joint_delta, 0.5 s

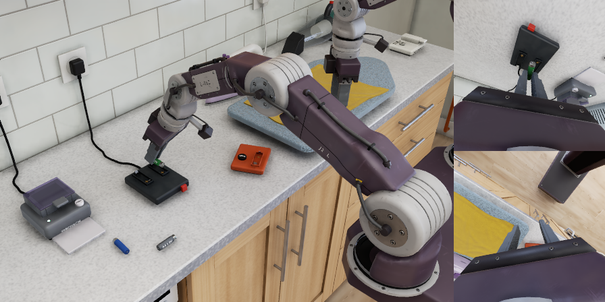R joints 2 21 104 0 55 -48, 419 -200 183, 0 0 -100, -72 70 0, 50. L joints -2 58 61 -7 32 19, 685 186 104, 48 5 -87, -19 98 -5, 12. Torso joints 749. Camera -137 796 829, 56 -59 -58, -73 -69 0

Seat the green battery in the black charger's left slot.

R500499501500500501500 L536548443596458282496
